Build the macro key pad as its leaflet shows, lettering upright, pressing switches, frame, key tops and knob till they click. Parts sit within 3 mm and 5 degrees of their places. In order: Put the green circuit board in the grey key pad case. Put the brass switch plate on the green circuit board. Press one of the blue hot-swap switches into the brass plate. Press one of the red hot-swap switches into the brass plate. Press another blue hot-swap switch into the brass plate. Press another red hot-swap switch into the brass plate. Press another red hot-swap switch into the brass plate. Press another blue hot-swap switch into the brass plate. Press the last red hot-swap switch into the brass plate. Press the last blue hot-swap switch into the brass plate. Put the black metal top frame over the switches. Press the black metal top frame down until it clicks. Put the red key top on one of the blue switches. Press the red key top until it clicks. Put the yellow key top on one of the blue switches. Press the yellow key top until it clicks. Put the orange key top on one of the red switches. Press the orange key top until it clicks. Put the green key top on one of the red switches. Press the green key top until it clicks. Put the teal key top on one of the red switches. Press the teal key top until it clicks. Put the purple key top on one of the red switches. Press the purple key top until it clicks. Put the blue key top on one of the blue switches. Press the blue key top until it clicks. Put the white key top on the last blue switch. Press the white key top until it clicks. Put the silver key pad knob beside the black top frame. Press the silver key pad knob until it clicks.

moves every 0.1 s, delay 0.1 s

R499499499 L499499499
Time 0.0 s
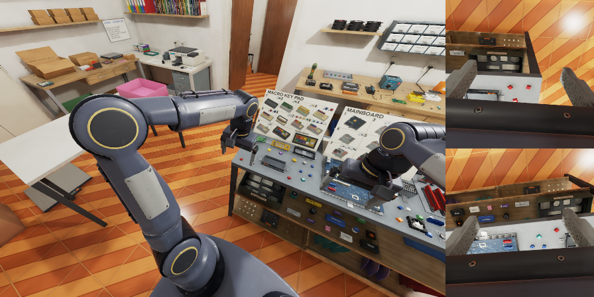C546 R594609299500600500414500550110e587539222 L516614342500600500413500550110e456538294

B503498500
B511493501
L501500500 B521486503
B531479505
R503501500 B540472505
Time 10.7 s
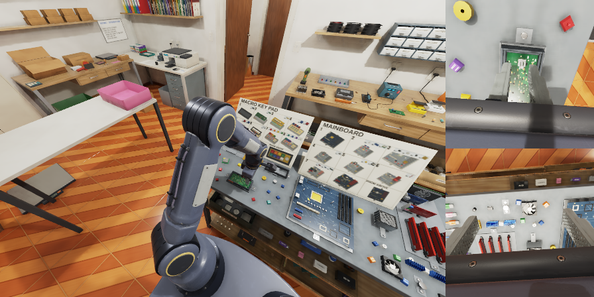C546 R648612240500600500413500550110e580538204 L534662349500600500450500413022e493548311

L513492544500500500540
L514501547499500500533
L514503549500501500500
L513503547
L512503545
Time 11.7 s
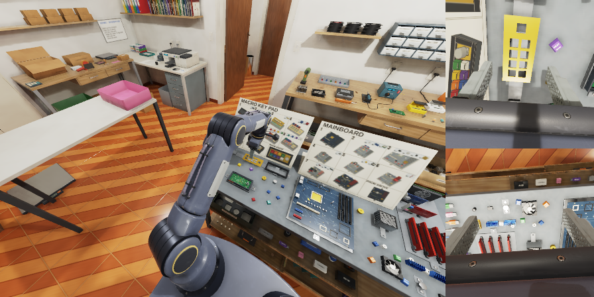C546 R648612239500600500413500550110e580538203 L545658389500600500449500414070e504570329

hold
L499511499
L500523498
L500529498
L500527499
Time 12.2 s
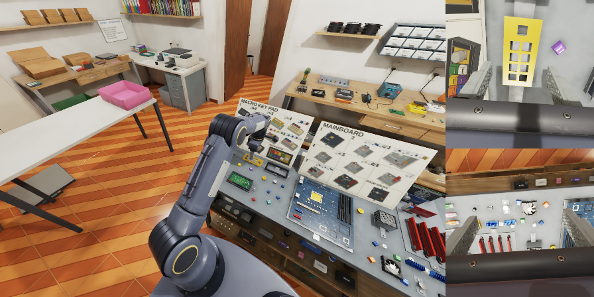C546 R648612240500600500413500550110e580538203 L546663389500600500449500414070e505572330

L499522499
L499516499
L499507500
hold
hold
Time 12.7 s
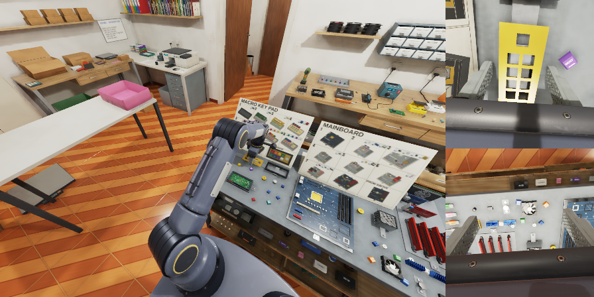C546 R648612240500600500413500550110e580538203 L546673389500600500449500414070e507576332

L499499499500500500460
L499499499500500500460
L499499499500500500460
hold
L499499500500500499460
L499499500500500499460
L499500500500500500490
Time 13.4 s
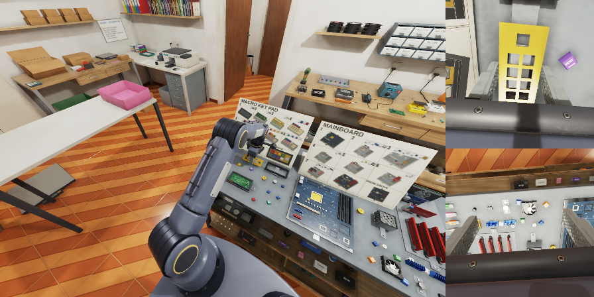C546 R648612240500600500413500550110e580538203 L546673389501600500449500414053e506576333

L499500499500500500490
L499500499500500500490
hold
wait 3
L499488499
L498475498
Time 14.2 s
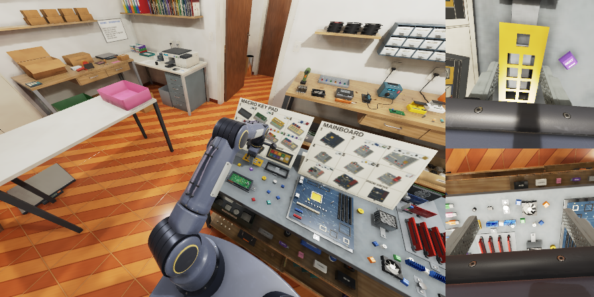C546 R648612240500600500413500550110e580538203 L546673389500600500449500414053e506576333

L493465490
L487466479
L480475468e479465481
L476489462
L474497458
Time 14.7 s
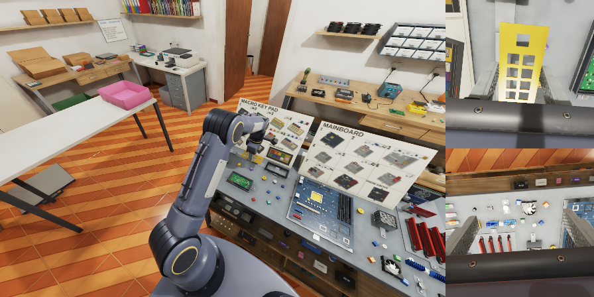C546 R648612240500600500413500550110e580538203 L541659381500600500449501414053e500563325

L474499458
L474500458
L476502462
L483509473
L491515487
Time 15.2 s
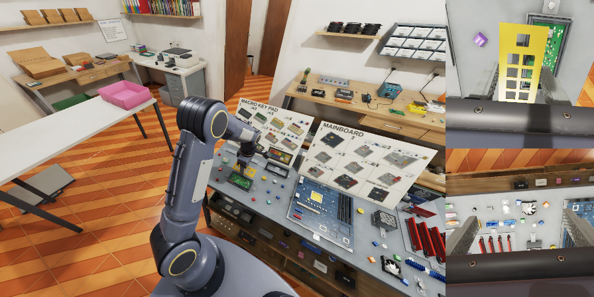C546 R648612240500600500413500550110e580538203 L528659359501600500449501414053e489549314

L496512495
hold
hold
hold
L496503495
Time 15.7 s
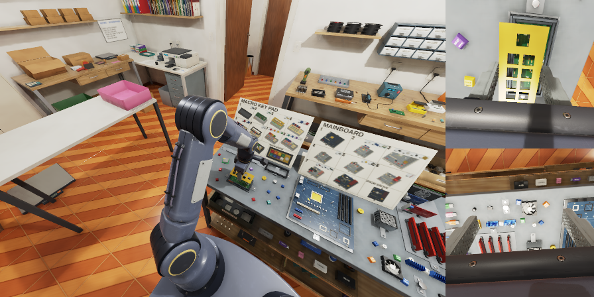C546 R648612240500600500413500550110e580538203 L526664355500600500449500414053e489549314

L494507490
L495509491
L497508496
L498508499
L499509499500500500510
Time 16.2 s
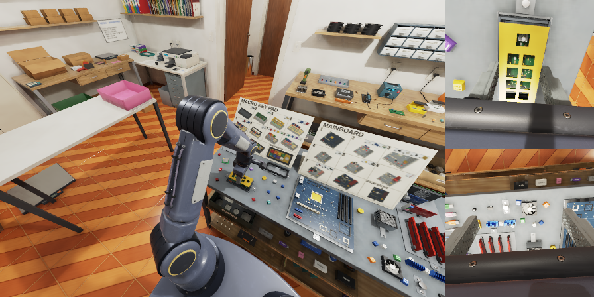C546 R648612240500600500413500550110e580538204 L524667353500600500449500414053e490549314

L500505499500500500509
L499501499
hold
hold
hold
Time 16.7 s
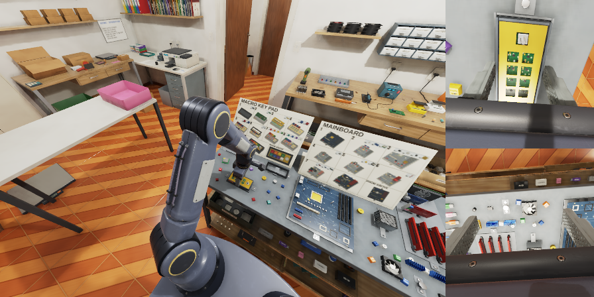C546 R648612240500600500413500550110e580538203 L524670352500600500450500414062e491550315

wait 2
L501486499
L506473497500501500460
L521471490501505500460
L536479483500508500460
L545489479500510500500
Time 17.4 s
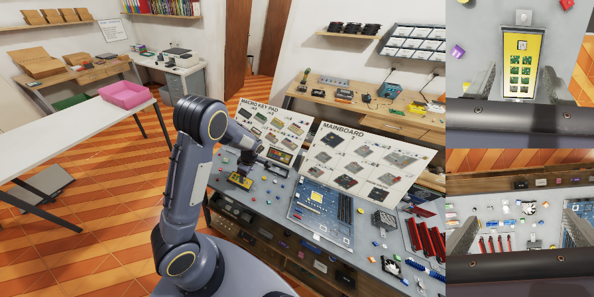C546 R648612240500600500414500550110e580538204 L531660350500600501445501416062e490547311

L549496478500511500460
L548501478500511500466
L547503478500510499500
L531511485500507499500
L516518491e516513506
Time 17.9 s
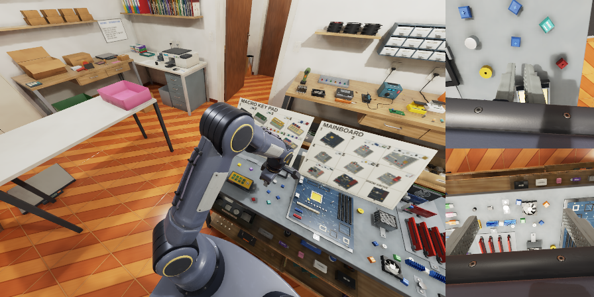C546 R648612240500600500413500550110e580538204 L556660339500600500431500428011e503550307

L504515498
L500505500
hold
hold
L498509501
L498519503500499500500
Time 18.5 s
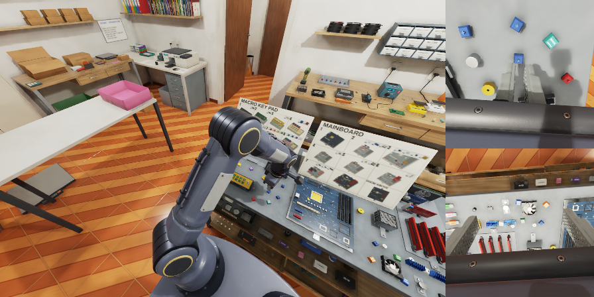C546 R648611240500600500413500550110e580538203 L558664338500600500430500429011e507553308

L498520502
L499515501
L499508499
hold
hold
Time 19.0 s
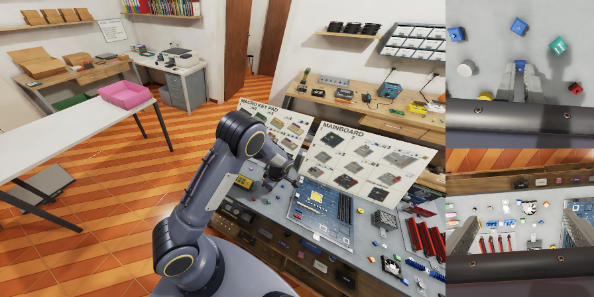C546 R648611240500600500413500550110e580538203 L558673338500600500430500428011e511557311

L498500500500500500489
hold
hold
hold
L499500500
hold
